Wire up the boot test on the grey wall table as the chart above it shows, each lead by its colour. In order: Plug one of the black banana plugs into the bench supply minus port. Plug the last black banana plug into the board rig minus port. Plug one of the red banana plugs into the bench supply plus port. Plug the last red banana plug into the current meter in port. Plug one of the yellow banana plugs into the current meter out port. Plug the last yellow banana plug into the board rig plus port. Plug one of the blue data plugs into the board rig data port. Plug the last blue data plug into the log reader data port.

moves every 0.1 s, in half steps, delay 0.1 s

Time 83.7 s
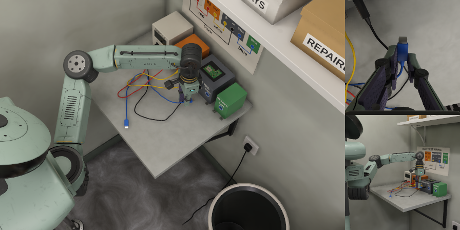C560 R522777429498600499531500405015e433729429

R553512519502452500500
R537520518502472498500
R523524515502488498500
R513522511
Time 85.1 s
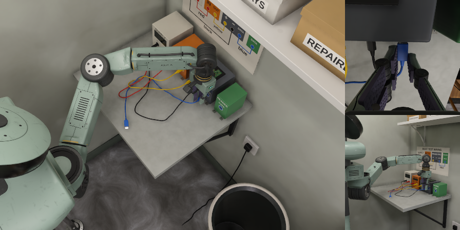C560 R536783435500600500563500423015e447732428

R510500507
R510502507
R512500509
R511500511
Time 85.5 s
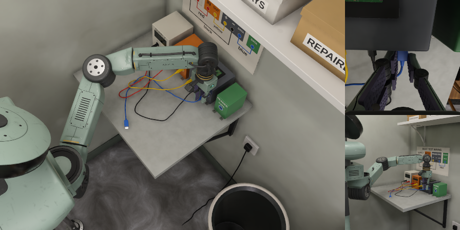C560 R537783436501600500564500423015e448733428

R513500511502500498500
R513500511
R512500509
R508500506
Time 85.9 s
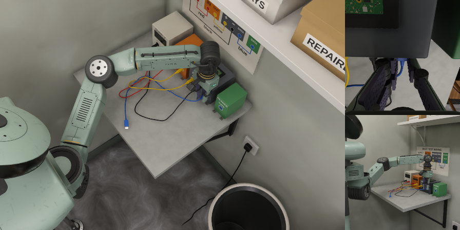C560 R539783438500600500564500423015e450733427

R502500502e494494500
R496500498e488488499
Re490492499
R496500498
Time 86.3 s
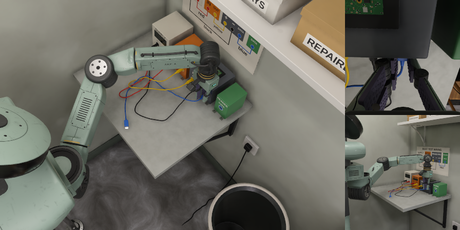C560 R539783438501600501564500423015e449732427

hold
hold
R498500498500500502513
hold
hold
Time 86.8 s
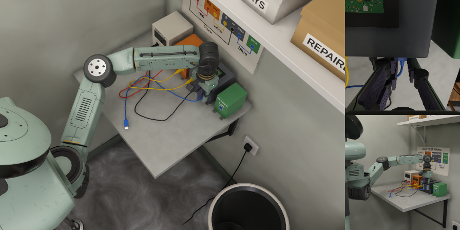C560 R539783437501600501564500423017e449732427

R498500500
hold
hold
R500496500
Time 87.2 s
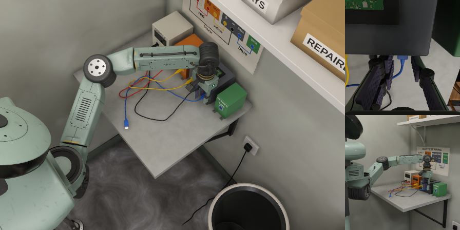C560 R538783437501600501564500423028e449732427

R498488498
R492474494
R483460487
R471460480500506500500
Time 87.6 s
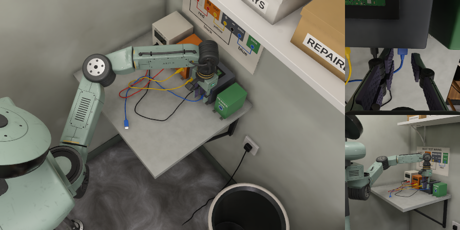C560 R537779436501600501564500423028e448731427

R459470476500518500500
R445484475502536500500e442488507
R431494472504554500500e425494508
R420500469506568500500e415502509
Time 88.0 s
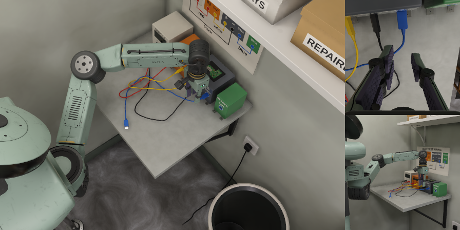C560 R528774431502600502549501413028e440728427

R410502467506578500500e409514509
R408500467506580502500e409518507
R410500467506580504500e414522503
R410500467508580504500e418530501
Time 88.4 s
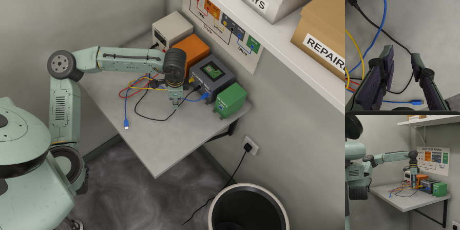C560 R510774425504600506497506400028e421729429

R408502465508582504500e416534497
R406500465508582506500e418536493
R406500467508580506500e411516479
R406502467510580509500e410508471
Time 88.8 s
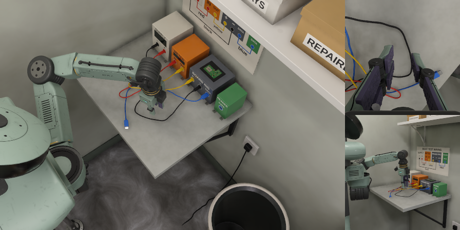C560 R493774418506599510449511415028e404736428

R408502465510578509500e408502461
R412504465510578509500e410512459
R418506469508572508500e415508453
R435506476506558508500e428502456
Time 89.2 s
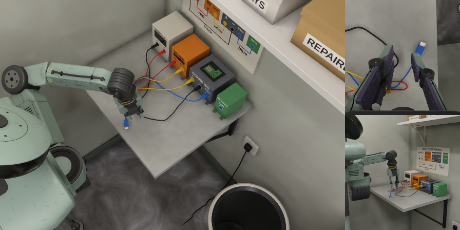C560 R474774411508599514411513456028e384738421

R457506485504538506500e448492461
R475504491502522504500e468488470
hold
hold
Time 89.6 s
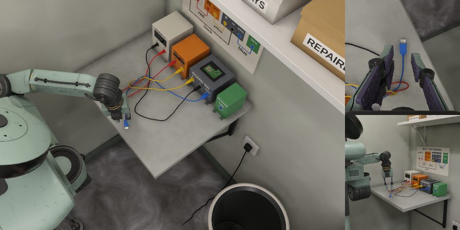C560 R463775408509598515401511487028e372737413

R500500500500500500500
hold
R500500500
R502504502498500500500
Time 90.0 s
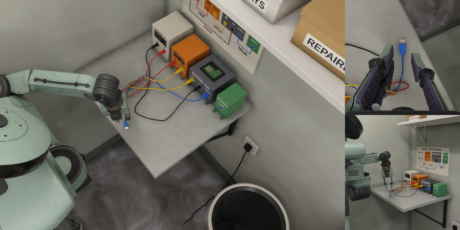C560 R463775407509598515401511487028e372737412

R502510506496500502500
R501520514492500504500
R503534524490500507500
R502544532485498509500e511518517
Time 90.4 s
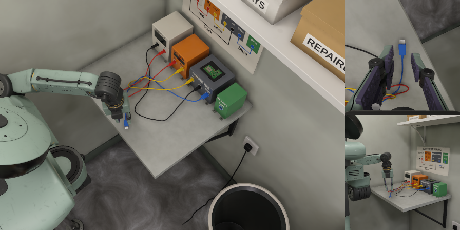C560 R464778409507599511401508487028e372738413

R502548532485498509500e513520517
R502544528488500507500e511520515
R503536520492500504500
R501530512496500502500
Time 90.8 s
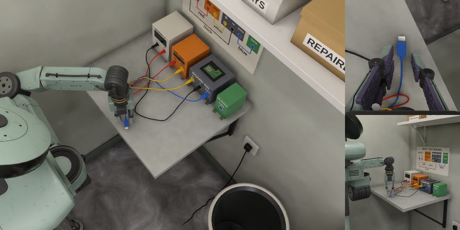C560 R464788416501600501401501486028e375743417

R500528504
R500522500
R500516500
R500508500
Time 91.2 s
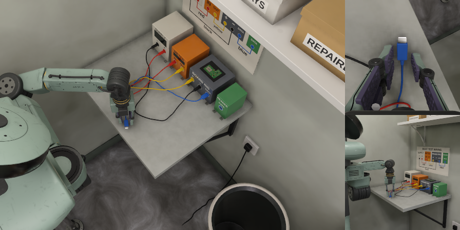C560 R464792417500600500401500486028e375746418

hold
hold
R500502500500500500472
hold
hold
